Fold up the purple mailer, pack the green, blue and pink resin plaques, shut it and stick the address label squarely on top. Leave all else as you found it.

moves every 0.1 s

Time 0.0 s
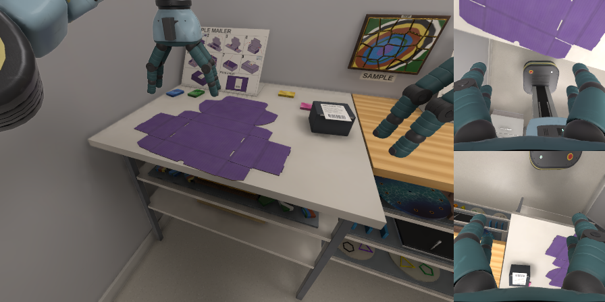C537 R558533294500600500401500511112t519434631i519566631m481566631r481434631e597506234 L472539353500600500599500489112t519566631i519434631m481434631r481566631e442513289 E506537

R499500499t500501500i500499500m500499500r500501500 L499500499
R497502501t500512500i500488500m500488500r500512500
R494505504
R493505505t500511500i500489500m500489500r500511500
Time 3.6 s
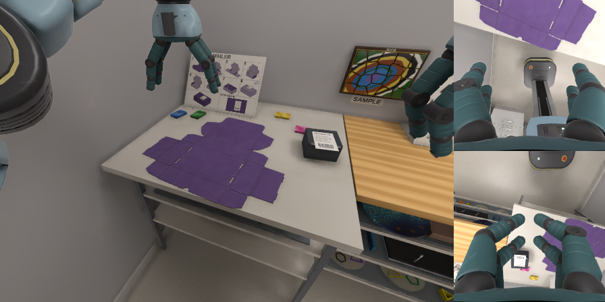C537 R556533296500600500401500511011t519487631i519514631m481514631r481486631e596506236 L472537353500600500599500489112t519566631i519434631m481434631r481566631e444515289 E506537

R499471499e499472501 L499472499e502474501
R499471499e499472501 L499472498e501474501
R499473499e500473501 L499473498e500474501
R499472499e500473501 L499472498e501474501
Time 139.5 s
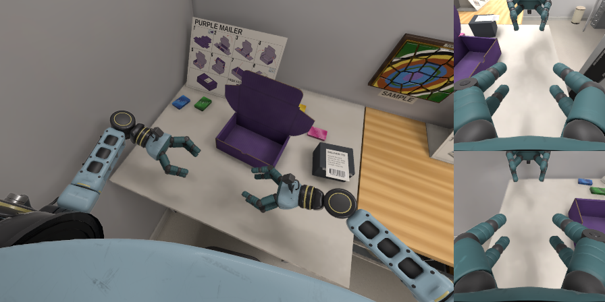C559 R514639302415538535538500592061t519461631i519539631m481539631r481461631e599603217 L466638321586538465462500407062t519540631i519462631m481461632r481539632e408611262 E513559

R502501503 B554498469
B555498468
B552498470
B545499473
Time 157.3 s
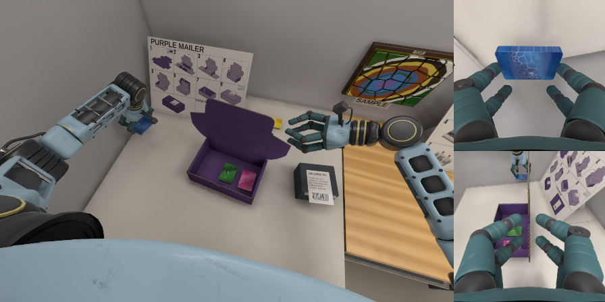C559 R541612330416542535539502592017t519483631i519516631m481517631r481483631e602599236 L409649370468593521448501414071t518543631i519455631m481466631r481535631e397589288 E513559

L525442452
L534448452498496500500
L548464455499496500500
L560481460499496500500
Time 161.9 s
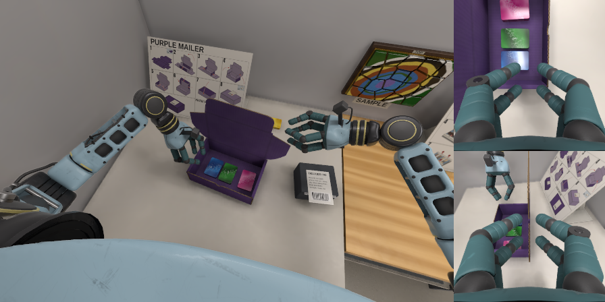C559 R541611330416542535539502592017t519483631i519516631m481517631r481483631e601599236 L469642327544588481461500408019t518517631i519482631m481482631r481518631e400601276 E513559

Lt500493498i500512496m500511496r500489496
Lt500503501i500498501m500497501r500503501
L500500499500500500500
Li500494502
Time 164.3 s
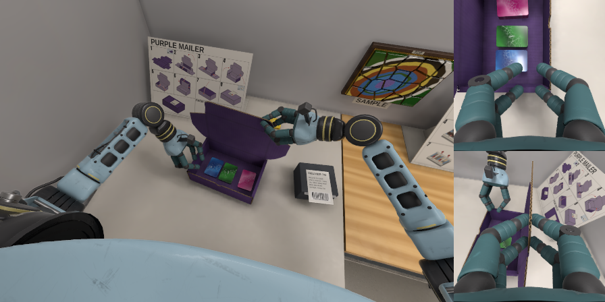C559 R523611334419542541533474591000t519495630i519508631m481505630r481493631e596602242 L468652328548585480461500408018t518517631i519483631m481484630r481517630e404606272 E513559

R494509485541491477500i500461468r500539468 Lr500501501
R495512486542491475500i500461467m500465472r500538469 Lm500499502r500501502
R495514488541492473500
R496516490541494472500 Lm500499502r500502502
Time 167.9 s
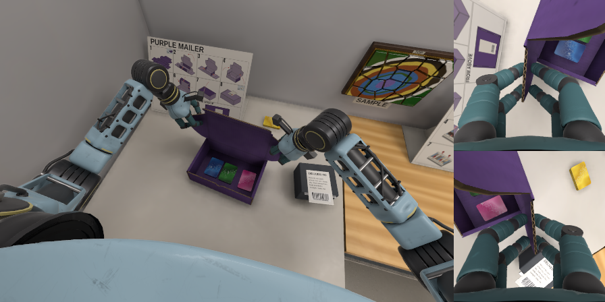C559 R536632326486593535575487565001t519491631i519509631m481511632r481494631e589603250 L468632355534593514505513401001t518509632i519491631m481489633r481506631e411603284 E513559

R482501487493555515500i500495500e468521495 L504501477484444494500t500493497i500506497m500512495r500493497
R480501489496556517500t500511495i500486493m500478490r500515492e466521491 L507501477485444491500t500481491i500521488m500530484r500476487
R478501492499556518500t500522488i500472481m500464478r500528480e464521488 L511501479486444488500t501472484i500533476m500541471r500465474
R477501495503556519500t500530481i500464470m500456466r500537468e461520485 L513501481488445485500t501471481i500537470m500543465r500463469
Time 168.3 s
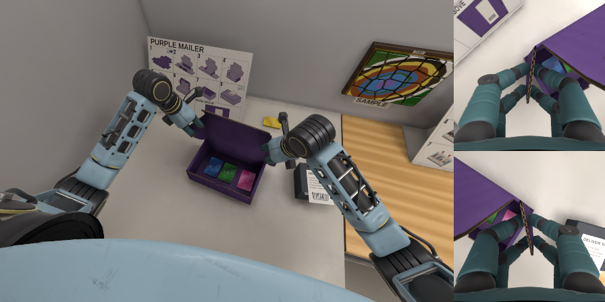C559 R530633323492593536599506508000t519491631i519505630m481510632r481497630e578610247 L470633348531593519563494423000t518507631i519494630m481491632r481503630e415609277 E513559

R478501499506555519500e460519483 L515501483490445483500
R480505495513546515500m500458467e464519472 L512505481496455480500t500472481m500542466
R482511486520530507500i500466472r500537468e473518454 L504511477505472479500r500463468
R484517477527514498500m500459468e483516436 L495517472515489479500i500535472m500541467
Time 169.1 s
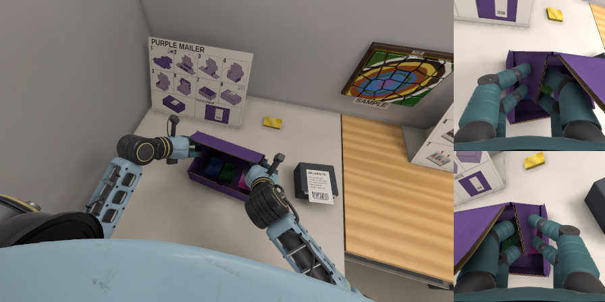C559 R520641315510564576589528464000t519492630i519504629m481509631r481496631e563619217 L471641336556565551582465455000t518507631i519495629m481492631r481505631e415614237 E513559

R495532482524489483500e495492450 L490531485524511494500i500533474r500461465e475480470
R496528486518489485500e497493465 L492527490519510498500e477485487
R497519491510492490500e498495480 L495518495511506501500i500532476e485491497
Le492496501
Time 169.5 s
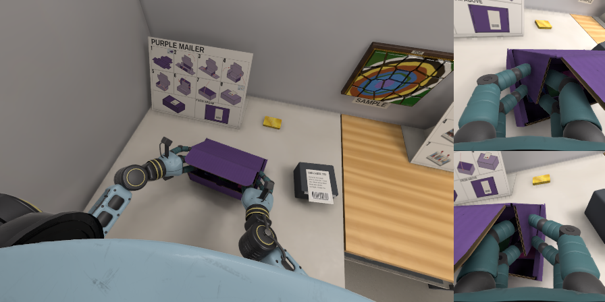C559 R519648311512542590596519479000t519492630i519505629m481509631r481496631e562617204 L468648332565547560575475439000t518507631i519496628m481491631r481505631e408609228 E513559

hold
L500504499
R499505500 Li500531478r500461464
R499505500498498500500
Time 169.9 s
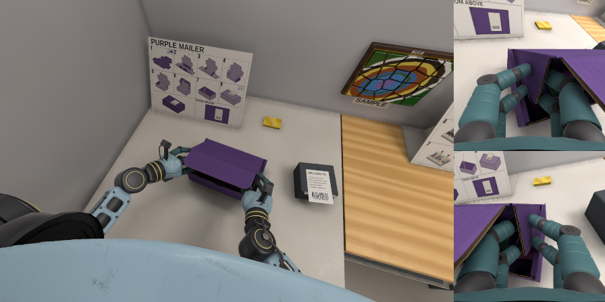C559 R519649310511540591596518480000t519492630i519505629m481509631r481496631e561617203 L468649332564546561575476439000t518507631i519496628m481491631r481505631e407608228 E513559

hold
Ri500467474r500538464
Lt500478487i500524485m500534477r500467474
L501502499497502502500t500492496i500509496m500513494r500487493
L501501498497503503500t500501500i500499500m500499500r500501500
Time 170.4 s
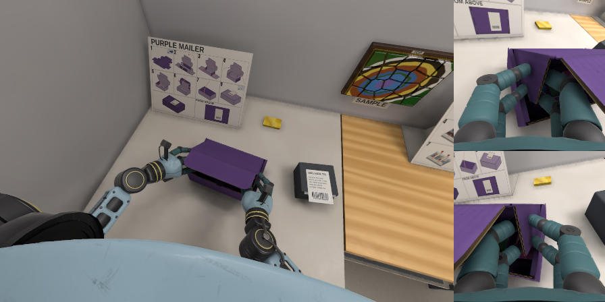C559 R519649310511540591597517481000t519493630i519505629m481509631r481496631e561617203 L468649332565546561575476439000t518508631i519495628m481490632r481505632e407608228 E513559

R499505500 L501499498497504504500t500503500i500497500m500497500r500503500
R499505500e495500496 L500498499497504505500t500505500i500496500m500496499r500505499
R499505500 L498498497498505504500t500507500i500491502m500495499r500510499
L496498493498506501500t500505500i500489502
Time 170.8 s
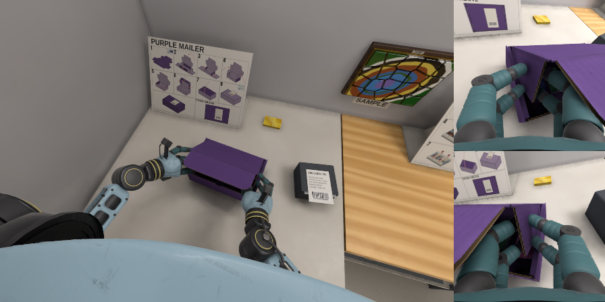C559 R518649310511540591597517481000t519492630i519505629m481509631r481496631e560616202 L467648331565550557573478436010t518514631i519488629m481485632r481512631e405608229 E513559

L493498485498507498500i500489502m500498499r500506500
Ri500467476r500539464 L489497478498509495500i500497501m500500499r500502500
L486496472497512493500i500502501m500501500
L481494473496515494500t500507500i500496500m500493500r500507500
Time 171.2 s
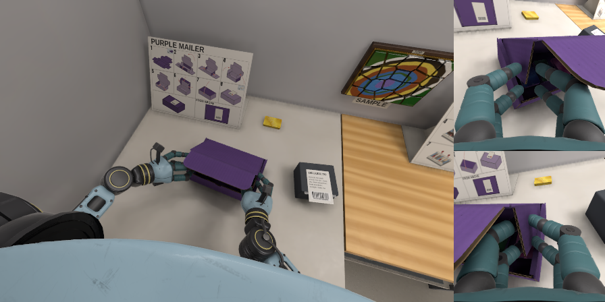C559 R518649310511540591597517481000t519492630i519505629m481509631r481496631e560616201 L464647323574548548565472429017t518516631i519483631m481484631r481516631e399603227 E513559

L472490490495519508500t500517500i500485500m500483500r500517500
L464485511495522525500
L466473527495525539500i500489500
L475461533495525546500
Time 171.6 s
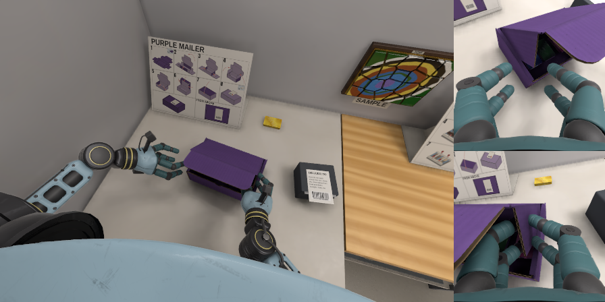C559 R519649310511540591597517481000t519492630i519505629m481509631r481496631e560616202 L454642325568569526550482415048t518532631i519468631m481468631r481532631e386593239 E513559

L489452529496523545500e473453595
Ri500468477r500539463 L499450523497521543500e498475587
L503458516498516534500e514496566
L503473510499509521500
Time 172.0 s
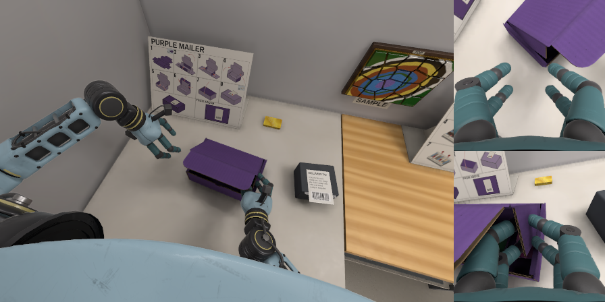C559 R518649310511540591597517481000t519492630i519504629m481509631r481496631e560616201 L451627331533594511534499406049t518533631i519467631m481467631r481533631e381583267 E513559

L502487504
hold
hold
L502500500500501500500
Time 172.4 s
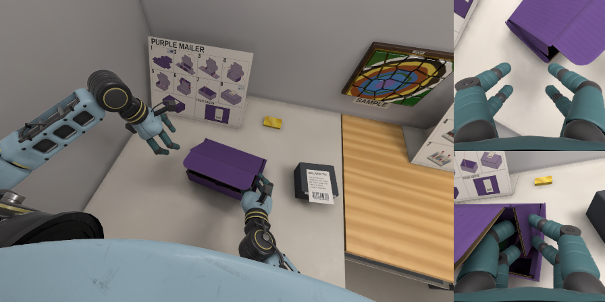C559 R518649310511540591597517481000t519492630i519505629m481509631r481496631e560616201 L451625332529595510533500405049t518533631i519467631m481467631r481533631e383584272 E513559

L502500500
hold
Ri500468478r500539462 L505499498500502501500
L527493491502513506500
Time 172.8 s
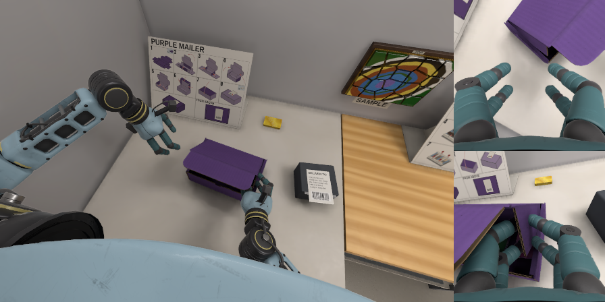C559 R518649310511540591597517481000t519492630i519505629m481509631r481496631e560616201 L452625332529595510531500405049t518533631i519467631m481467631r481533631e384584272 E513559

L553488483503525512500
L573488475505535516500
L581491471505539518500e565519559
L583495467506541518500e568501562
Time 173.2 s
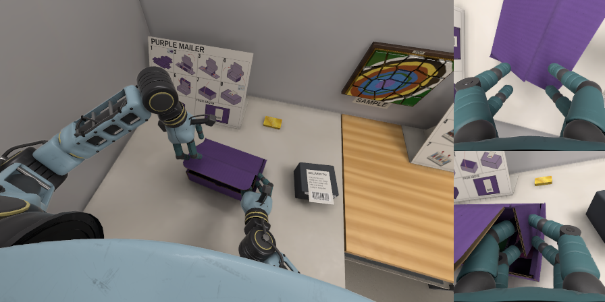C559 R518649310511540591597517481000t519492630i519505629m481509631r481496631e560616201 L474622324515599506493507401049t518533631i519467631m481467631r481533631e398592287 E513559

Rt500521488i500475485m500467479r500533473 L577499467506539517500e567485560
R500502499498498500500t500508497i500491496m500488495r500513493e499499498 L554508475504528512500e546481543
R500501498498497499500t500499500i500501500m500501500r500499500e498499495 L527515485e521484523
R500499498497496498500t500497500i500503500m500503500r500497500 L507515493e502491507
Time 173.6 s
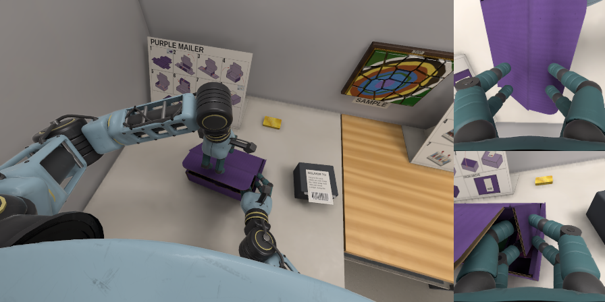C559 R518649309510541591597516483000t519490631i519506629m481511632r481494632e559616200 L491625316502600508462509408049t518533631i519467631m481467631r481533631e415587303 E513559

R500498498497496498500t500496499i500505500m500505499r500496499e497498493 L499509497499501499500
R499498495499496498500t500494500i500509501m500506499r500490499e498496490
R498498490502495499500i500510502m500504500e498494485
R495498482502493502500t500498501i500506502m500502500r500494500e501491478
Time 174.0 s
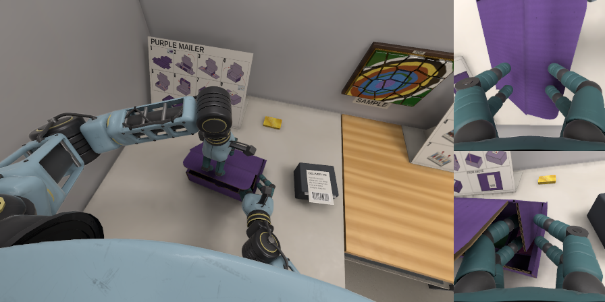C559 R518649308506541591598514487014t519485631i519515630m481516631r481485631e559615197 L491627316503600507462508408049t518533631i519467631m481467631r481532631e415586303 E513559

R493496475500490505500i500502501e504487472 Lr500501500
R491495469498487508500e508483467
R493493468496483508500t500493500i500506500m500506500r500493500e522482472
R506493475490476500500t500489500i500510500m500510500r500489500e563486501
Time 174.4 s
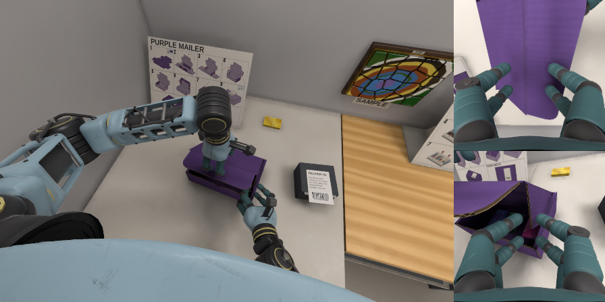C559 R515647298488544589598522502020t519482631i519518631m481518631r481482631e562610187 L491626316503600507462508408049t518533631i519467631m481467631r481532631e415586303 E513559

R521493484484468488500e600485539
R534493496478459477500i500506500
R541493505474453470500 L502500500r500502500
R540490515472450467500
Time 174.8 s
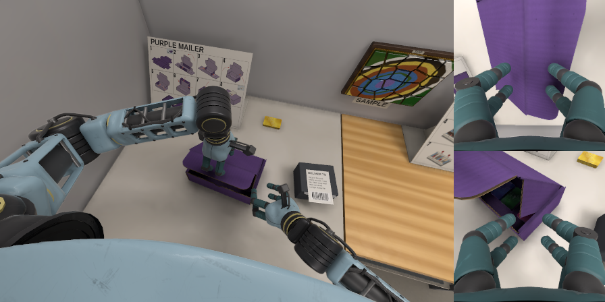C559 R524645297467568565591504542035t519474631i519525631m481525631r481474631e594604205 L491626316503600507462508408049t518533631i519467631m481467631r481533631e414586303 E513559

R535487525471449466500
R527483533471449466500 Lr500501501
R521481538471448467500
R515481550482445471500
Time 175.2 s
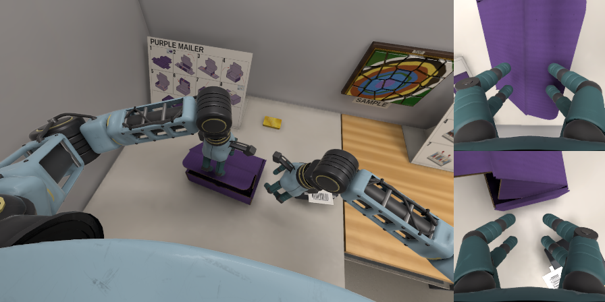C559 R534642306473594521552496585036t519474631i519526631m481526631r481474631e604595238 L491626315503600508462508408049t518533631i519467631m481467631r481533631e414586303 E513559

R510486565498441479500
R501494576511438489500
R490503580518436495500 Lr500499500
R473511573521435497500
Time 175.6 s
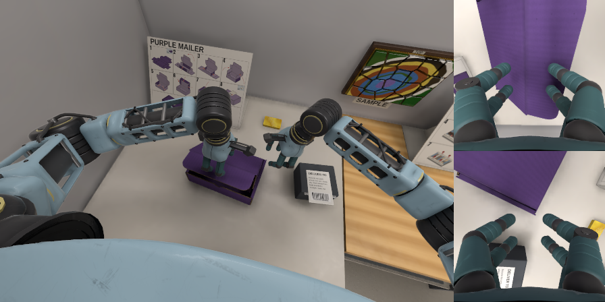C559 R533641330476596512483484597036t519474631i519526631m481526631r481474631e594590261 L491626315503600507462508408049t518533631i519467631m481467631r481534632e414586302 E513559

R454517563523435498500
R439523552523435498500
R431526545523435498500
R442533532519448498500
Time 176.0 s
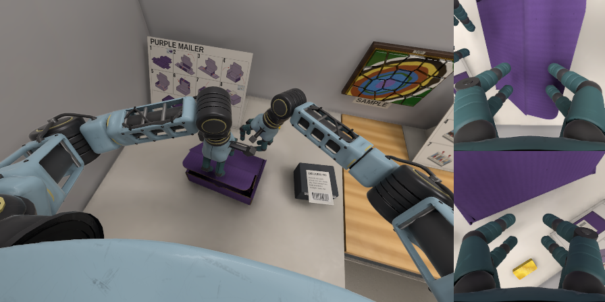C559 R514648348467593513423465554036t519474631i519526631m481526631r481474631e575588275 L491626315503600507462508408049t518533631i519467631m481467631r481533632e414586302 E513559

R463544514513468498500
R484541501507487499500 Lr500500499
R496528496
hold
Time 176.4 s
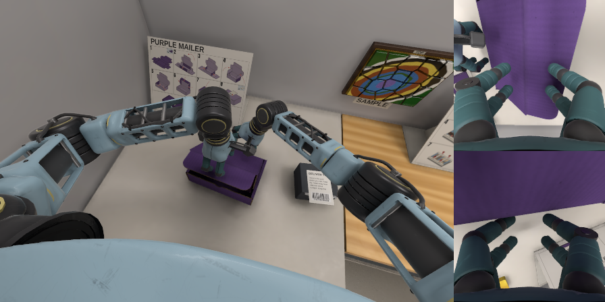C559 R507660350465593514414463535036t519474631i519526631m481526631r481474631e563590277 L491626315503600507462508408049t518533631i519467631m481467631r481532631e415586302 E513559

R501503498 Lr500501500
hold
hold
R499499496 L499507496504500499500
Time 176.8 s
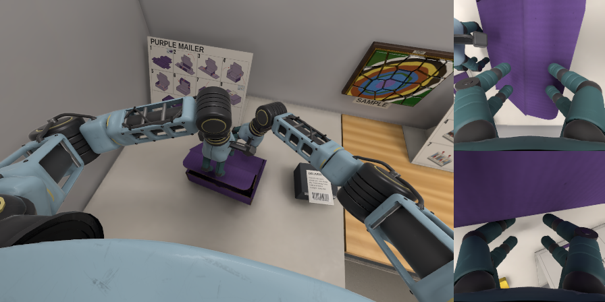C559 R507661350465593514414462535036t519474631i519526631m481526631r481474631e562590277 L491626315503600507462508408049t518533631i519467631m481467631r481533631e415586302 E513559

R499499493 L498515493508500497500
R499499493 L498520492511500495500
L499520494512500495500
R500500497 L500518498513500495500
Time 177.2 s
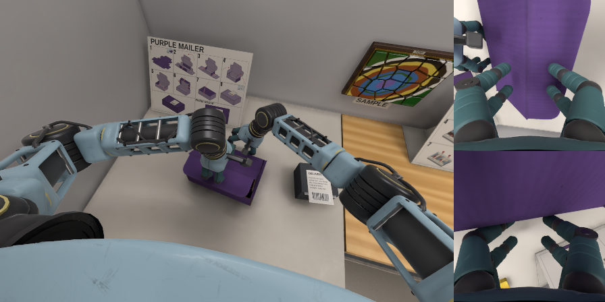C559 R507660349465593514414463535036t519474631i519526631m481526631r481474631e564591277 L490632314508598519463521410049t518533631i519467631m481467631r481534631e411588299 E513559

L502517501513501495500r500499501
L502516503512500495500t501500501
L503515505511500495500r500498501
L504513508509500496500
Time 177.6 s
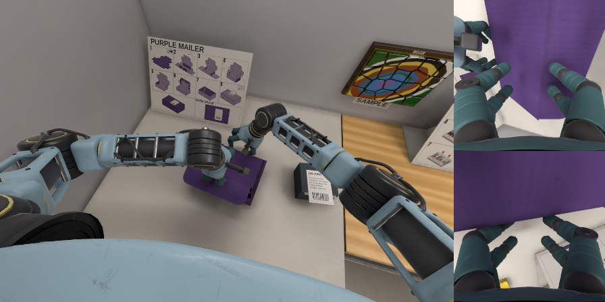C559 R507661349465593514414462535036t519474631i519526631m481526631r481474631e564591277 L491637315513594532464534413051t519534631i519467631m481467631r481535632e408590296 E513559

Rt499500500 L504514509t500499500r500497500
Ri500501500 L503518506
L501525500r500497499
L498529494505500498500i500501500m500501500
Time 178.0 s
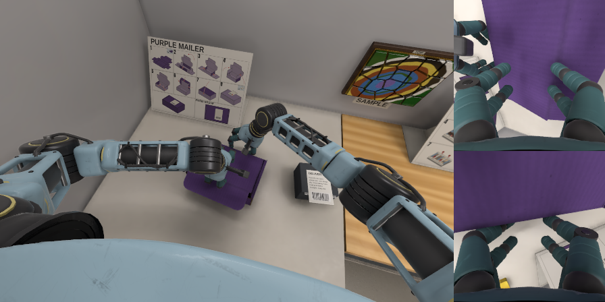C559 R507660349465593514414463535036t518474631i519526631m481526631r481474631e564591277 L492644317514593534464537414053t519536631i519467631m481467631r481536631e408591295 E513559

Rt501500500 L497530492508500496500t500493499i500508499m500508499r500490498
L498521493508500496500t500492499i500509499m500509499r500489499
Lr500490499
L500503499503500499500
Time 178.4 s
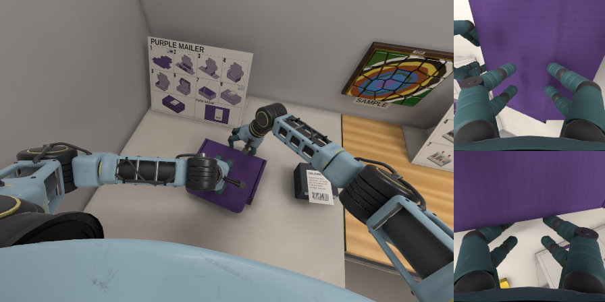C559 R507660349465593514414463535036t518474631i519526631m481526631r481474631e564591277 L491650315517590540465544417040t519531631i519475630m481475630r481531631e406594291 E513559

hold
hold
Lt500498500i500499500m500499500r500495500
L501496501498499501500t499500500i500497500m500497500r500498500
Rt501501500 L500486499494500503500t500501500i500495500m500495500r500499500e504493510
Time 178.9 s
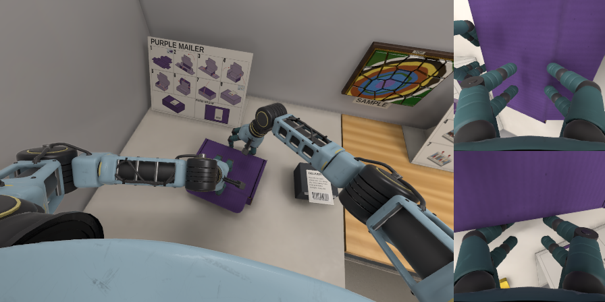C559 R507660349465593514414463535036t518474631i519526631m481526631r481474631e564591277 L491650315517590540465543417040t519531630i519475630m481475630r481531631e405594291 E513559

L500475497489500505500t500501500i500495501m500495501r500501500
L499468495486500506500t500501500
L499466493485500506500t500500501i500497501m500497501r500500501
Rt499499500 L498466492484501507500
